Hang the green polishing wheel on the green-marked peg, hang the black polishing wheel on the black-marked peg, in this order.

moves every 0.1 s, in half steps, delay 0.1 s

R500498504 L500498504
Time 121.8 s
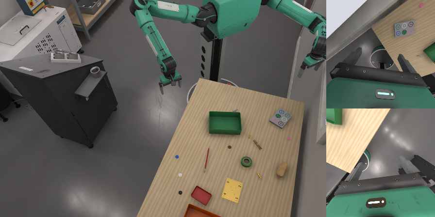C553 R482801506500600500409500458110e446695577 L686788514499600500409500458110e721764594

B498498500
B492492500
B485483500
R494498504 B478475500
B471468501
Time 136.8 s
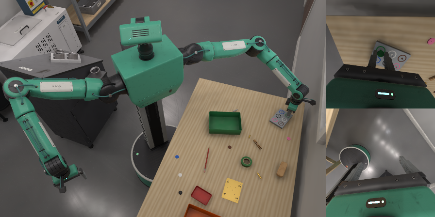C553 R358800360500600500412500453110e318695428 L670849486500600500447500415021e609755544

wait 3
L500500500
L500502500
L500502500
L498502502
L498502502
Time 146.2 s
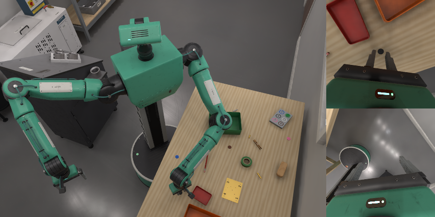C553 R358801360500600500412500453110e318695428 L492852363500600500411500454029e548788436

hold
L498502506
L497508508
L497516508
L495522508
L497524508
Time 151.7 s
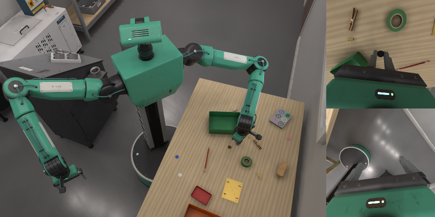C553 R358801360500600500412500453110e318695428 L582839432500600500428500431021e609768519

L585500564500492500500
L585498564500494498500
L586498564500494498500
L587500566500494500497
L585500564500494500500
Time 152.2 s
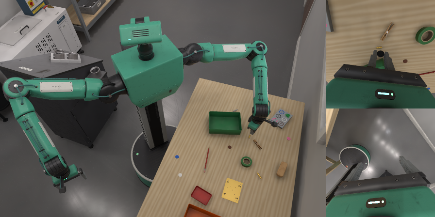C553 R358800360500600500412500453110e318695428 L606839450500600500433500426021e610757539

L585498564500492500500
L587500566500492500500
L586500564500494500500
L583498565502494500500
L583500565502492498500
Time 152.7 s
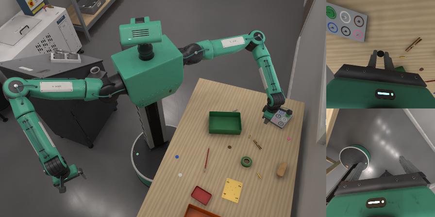C553 R358800360500600500412500453110e318695428 L630839468500600500438500422021e608749550

L583504565500492498497
L578510561500494500500
L563522550500494500500
L544534535500494498500
L521534519500494498500
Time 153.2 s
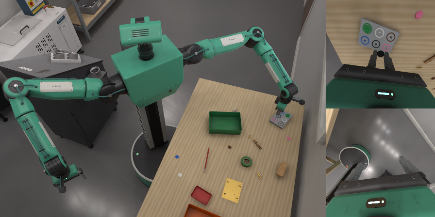C553 R358800360500600500412500453110e318695428 L652842484499600500443500418021e607746553

L509528507500494498500
L500514504500496500500
L498502502
hold
hold
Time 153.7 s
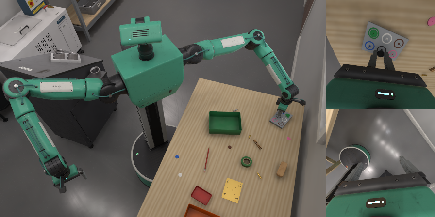C553 R358800360500600500412500453110e318695428 L655848486500600500446500416021e607749552

hold
hold
L496498500
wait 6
L500502498
L500506496
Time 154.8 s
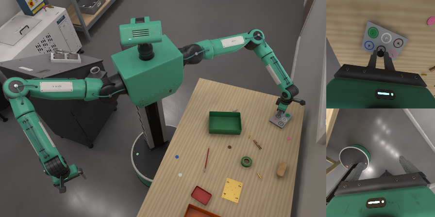C553 R358800360500600500412500453110e318695428 L655848486500600500446500416021e607749552

L500506498
hold
L498502502
hold
L498502500
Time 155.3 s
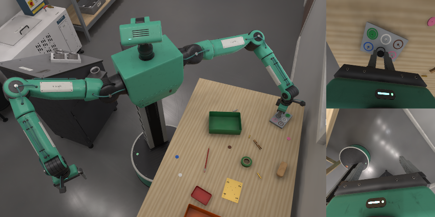C553 R358800360500600500412500453110e318695428 L655850486500600500446500416021e607750551

L498504500
hold
hold
hold
L500502502
L500506502e503500492
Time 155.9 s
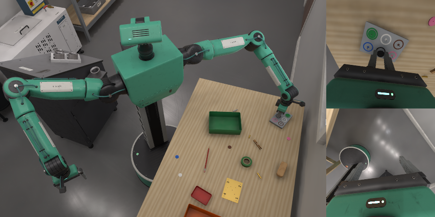C553 R358800360500600500412500453110e318695428 L655851485500600500446500416021e607750551

L498512502500500500497
L498514500
L498512502
L498506502
hold
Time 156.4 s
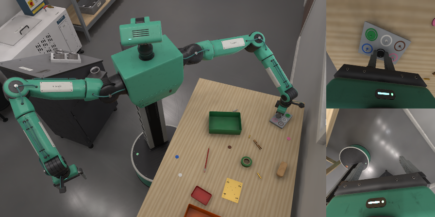C553 R358800360500600500412500453110e318695428 L655854486500600500446500416021e608751549

hold
hold
L498500500500500500510
L498500500500500500508
hold
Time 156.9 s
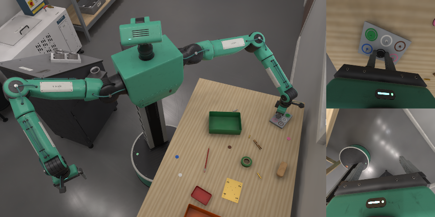C553 R358800360500600500412500453110e318695428 L655854485500600500446500416031e608751549

L500498502
hold
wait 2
L498486502
L498472502
L500456500
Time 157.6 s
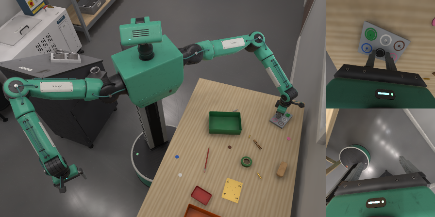C553 R358800360500600500412500453110e318695428 L655853486500600500446500416029e608751549

L498444500
L490428503
L484418505
L474422508
L468428508
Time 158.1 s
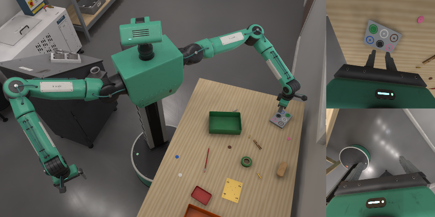C553 R358800360500600500412500453110e318695428 L652835486500600500446500416029e606743556

L468442508
L472456506
L480472505
L488482505
L494490502
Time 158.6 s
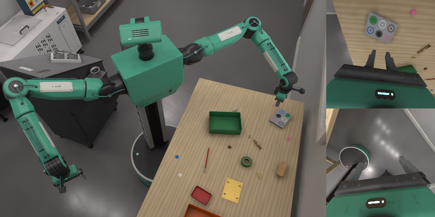C553 R358800360500600500412500453110e318695428 L645822487500600500446500416029e603736563

hold
hold
hold
hold
hold
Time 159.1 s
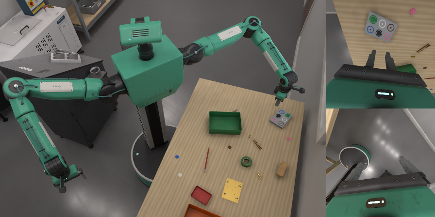C553 R358800360500600500412500453110e318695428 L645822487500600500446500416029e602735563

hold
hold
hold
hold
hold
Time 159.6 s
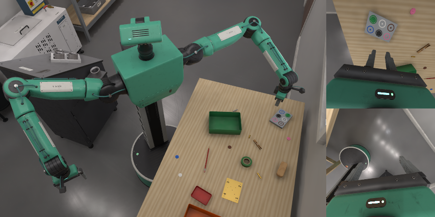C553 R358800360500600500412500453110e318695428 L645822487500600500446500416029e603735563

done
